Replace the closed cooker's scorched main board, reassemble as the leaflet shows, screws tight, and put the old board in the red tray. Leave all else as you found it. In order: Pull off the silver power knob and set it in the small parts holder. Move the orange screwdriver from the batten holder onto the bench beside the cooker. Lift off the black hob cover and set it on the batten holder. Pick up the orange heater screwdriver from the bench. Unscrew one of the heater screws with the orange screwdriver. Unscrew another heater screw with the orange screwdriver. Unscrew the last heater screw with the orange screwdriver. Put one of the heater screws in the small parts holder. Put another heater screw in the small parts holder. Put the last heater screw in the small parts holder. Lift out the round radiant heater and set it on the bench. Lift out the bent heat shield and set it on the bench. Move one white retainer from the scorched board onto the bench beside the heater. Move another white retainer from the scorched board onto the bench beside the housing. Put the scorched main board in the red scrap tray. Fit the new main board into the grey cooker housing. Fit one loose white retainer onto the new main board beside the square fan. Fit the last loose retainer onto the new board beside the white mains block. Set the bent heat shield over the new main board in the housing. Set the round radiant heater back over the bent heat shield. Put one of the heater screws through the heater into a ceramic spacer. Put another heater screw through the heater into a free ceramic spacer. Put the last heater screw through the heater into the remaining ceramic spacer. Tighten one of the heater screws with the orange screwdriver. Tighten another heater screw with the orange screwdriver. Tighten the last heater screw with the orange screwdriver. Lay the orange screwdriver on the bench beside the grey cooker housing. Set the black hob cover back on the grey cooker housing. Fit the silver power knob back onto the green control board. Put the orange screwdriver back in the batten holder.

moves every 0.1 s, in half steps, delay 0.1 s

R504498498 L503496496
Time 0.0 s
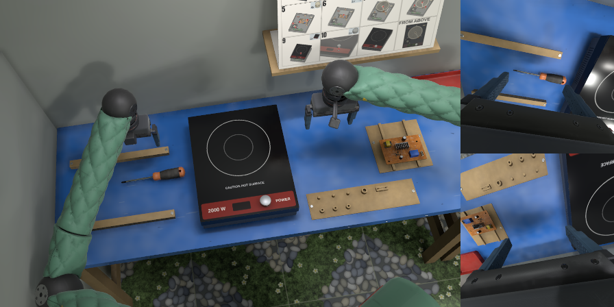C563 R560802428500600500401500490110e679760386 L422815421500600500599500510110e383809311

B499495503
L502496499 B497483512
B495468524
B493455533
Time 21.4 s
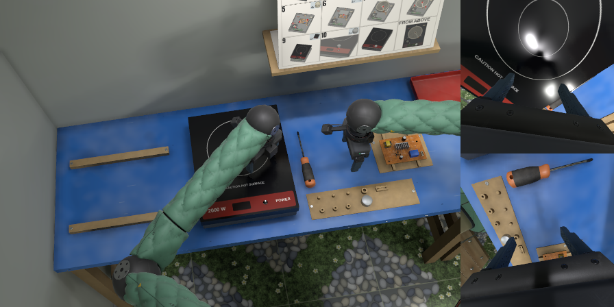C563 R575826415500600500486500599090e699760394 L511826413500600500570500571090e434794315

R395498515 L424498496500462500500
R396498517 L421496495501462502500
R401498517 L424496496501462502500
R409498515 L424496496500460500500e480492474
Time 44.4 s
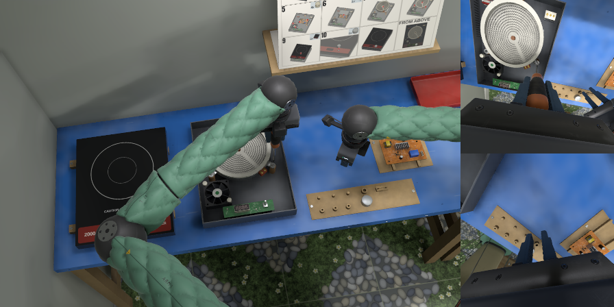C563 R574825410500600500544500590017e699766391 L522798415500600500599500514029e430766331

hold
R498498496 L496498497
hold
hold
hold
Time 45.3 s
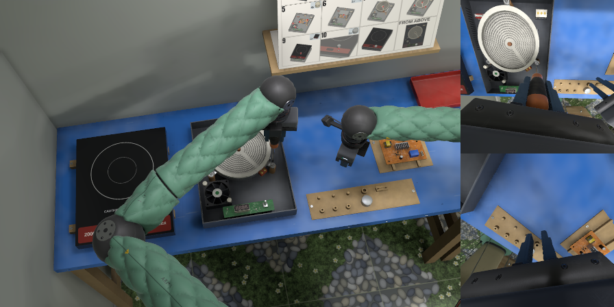C563 R574825410500600500544500590017e699766392 L521798415500600500599500485029e429764331

L503496496500602500500e498476510
L501496497500604500500
L500496496500602500500
L500496496500600500500
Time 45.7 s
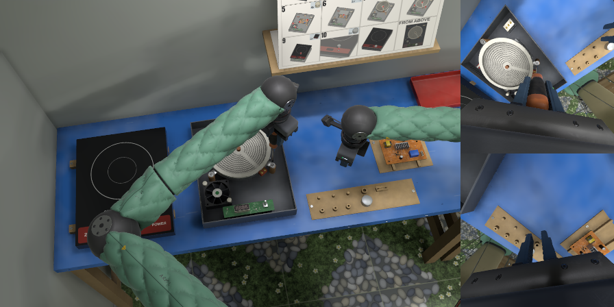C563 R574825410500600500544500590017e698766392 L522798415500600500562500422029e428759332

L500498496500600500500
L500496496500602500500e499480507
L500496496500604500500
L500496496500602500500
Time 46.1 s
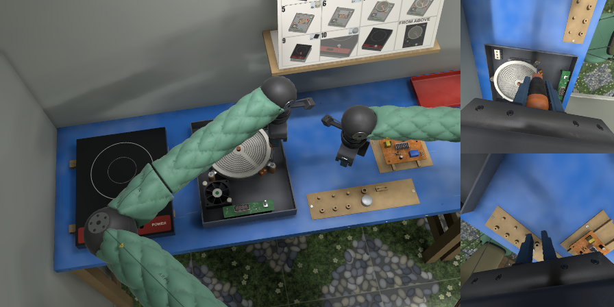C563 R574825410500600500544500590017e698766392 L522798415500600500494500400029e427755332

L500496496500602500500
L500496496500602500500
L500496496500602500500e501484506
L498498496500602500500
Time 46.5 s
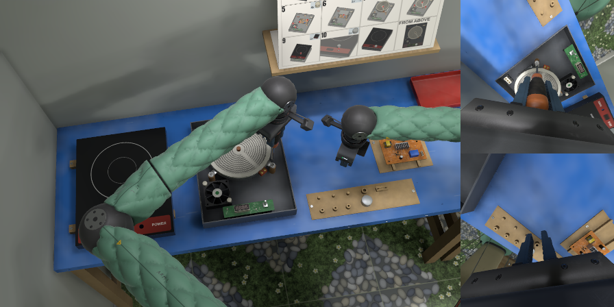C563 R574825410500600500544500590017e698766392 L522798414500600500427500431029e426751333

L496496497500604500500
L498496496499602498500
L498496496499602498500e504486507
L499496498500596500500
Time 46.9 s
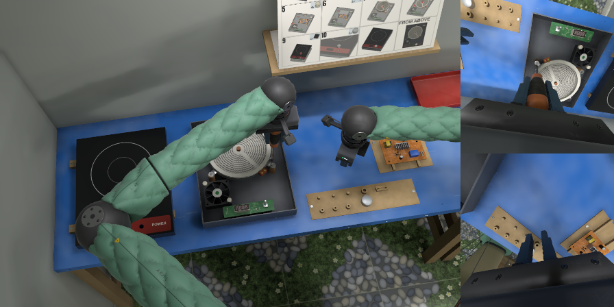C563 R574825410500600500544500590017e698766392 L521798414500600500400500498029e425748333

L499496498502560499500
hold
L499498498500504500500
L499496498
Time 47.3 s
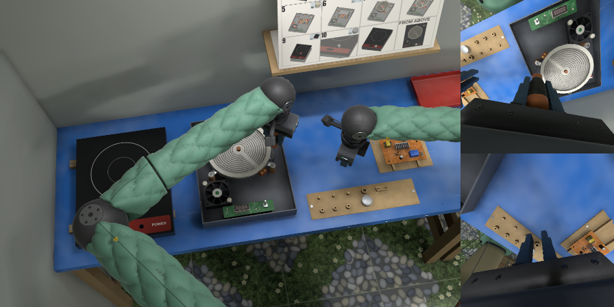C563 R574825410500600500544500590017e698766392 L521798414500600500410500543029e424745333

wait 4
L501496497
hold
hold
hold
L500514496
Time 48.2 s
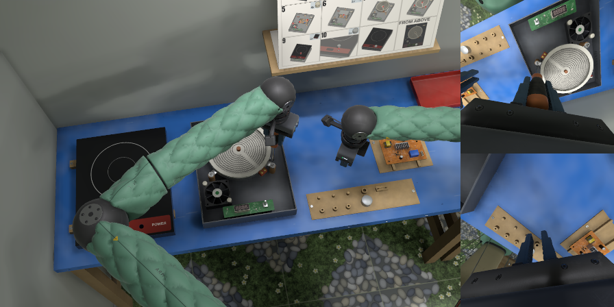C563 R574825410500600500544500590017e698766392 L521798414500600500410500543029e424745333

L500528496
L500526496
L499514498
L499508498
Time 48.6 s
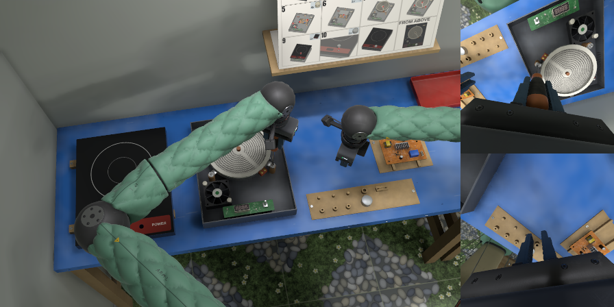C563 R574825410500600500544500590017e698766392 L521803414500600500410500543029e425748332

L501506497500498500500
L501502497500484500500
L501502497500462500500
L502502499500430500500
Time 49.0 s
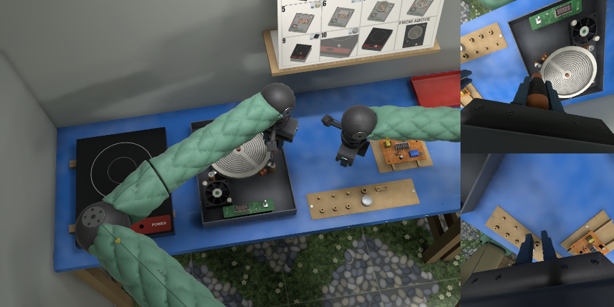C563 R574825410500600500544500590017e698766392 L521804414500600500407500535029e425748332

L504502498500404500500e509520504
L504502498500390500500
L504500498502386499500
L502500499500386500500
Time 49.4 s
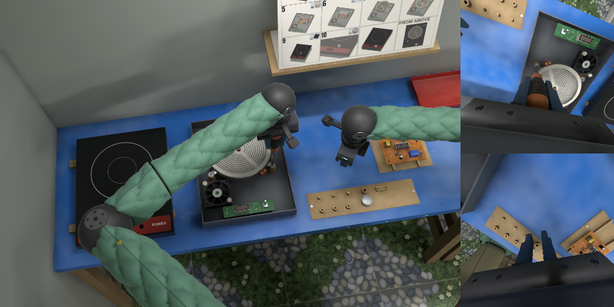C563 R574825410500600500544500590017e698766392 L522804414500600499405500468029e426752332

L502500499500388500500e511524504
L503500501500388500500
L503500501500388500500
L500500500500388500500
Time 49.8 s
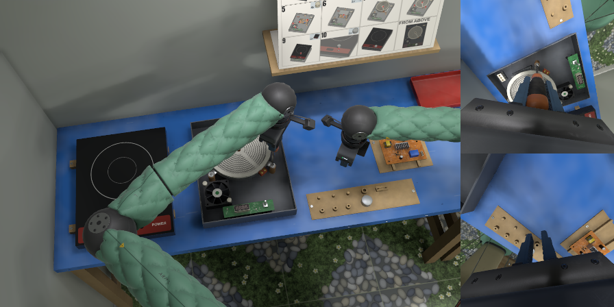C563 R574825410500600500544500590017e698766392 L522804414500600500459500409029e427756332

L498500501500388500500
L498500501500386500500e513526503
L498500501500388500500
L497500499500386500500
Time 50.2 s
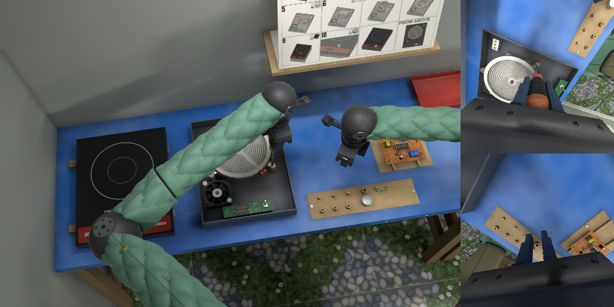C563 R574825410500600500544500590017e698766392 L522804415500600500538500407029e428761332

L497500499500386500500
L496500497499386498500
L496500497500386500500e515530499
L496500497500390500500
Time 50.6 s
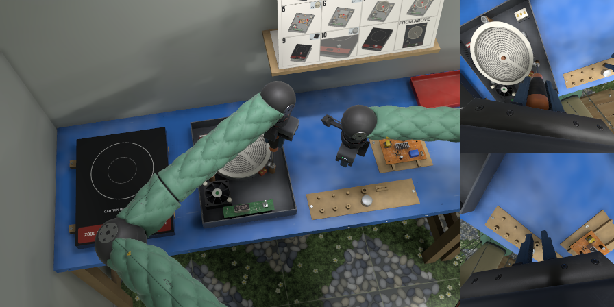C563 R574825410500600500544500590017e698766392 L522804416500600500594500465029e430767330

L498500496500388500500
L497500495500386500500
L497500495499386498500e516536496
L497500495501388497500
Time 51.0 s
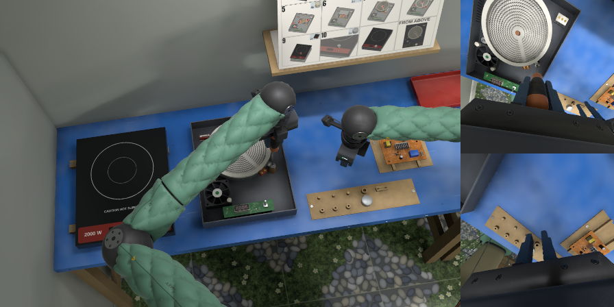C563 R574825410500600500544500590017e698766392 L521804415499600500589501545029e432774329

L499500494499388498500
L499500494499388498500
L500500496499394498500
L500500496499434498500e515524499
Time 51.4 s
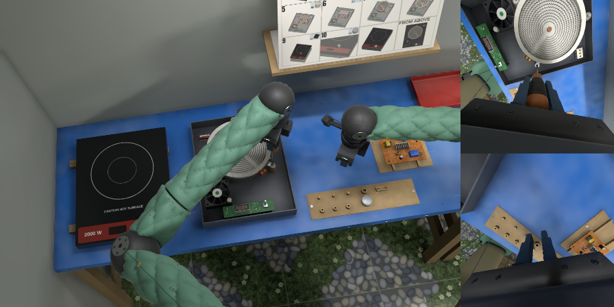C563 R574825410500600500544500590017e698766392 L521804415499600500530500595029e436781328

L500500496501472497500
hold
L501500497500500500500
hold
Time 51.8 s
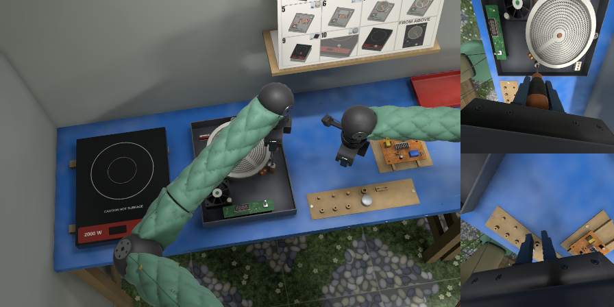C563 R574825410500600500544500590017e698766392 L520804415500600500509500600029e437784327

hold
L501494497e499490507
L501488497499504498500e492474511
L501486497501520497500e479450513
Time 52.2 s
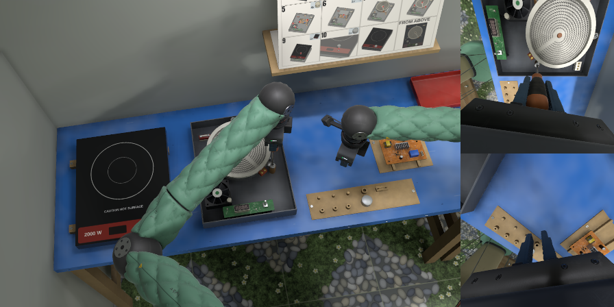C563 R574825410500600500544500590017e698766392 L521804415499600500509500600029e436783327

L499490498501540497500e473432514
L499494498500570500500e479438515
L500496500500596500500
L501496502500612500500
